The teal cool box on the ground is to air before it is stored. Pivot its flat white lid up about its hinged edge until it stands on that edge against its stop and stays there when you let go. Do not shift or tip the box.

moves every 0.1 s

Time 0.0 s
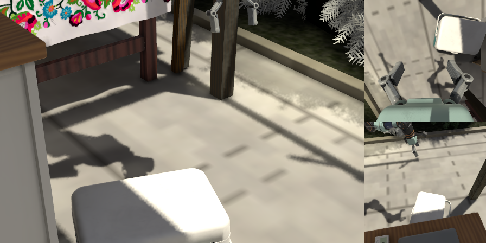C532 R534639587514595473411501454096e529608675

hold
B502504500
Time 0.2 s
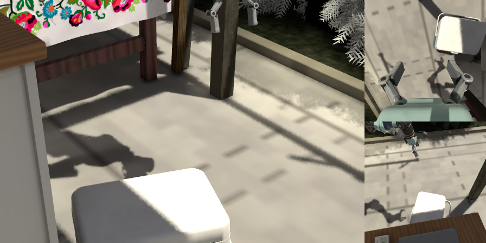C532 R534639587514595474411501454096e529608675

B505514500
B510527500
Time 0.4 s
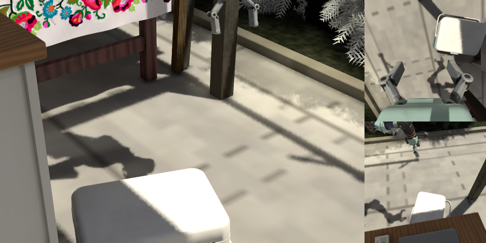C532 R535639584514595474411501454096e530608672

B516539500
B520548500
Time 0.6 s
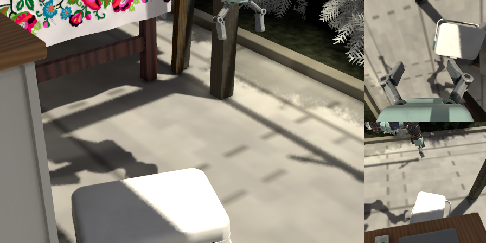C532 R538639574514595473411501454096e533608664

B522555500
B522556501
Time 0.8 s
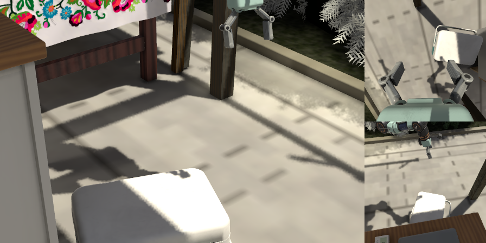C532 R542639561514595473411501454096e536608652

B521555501
B519548500
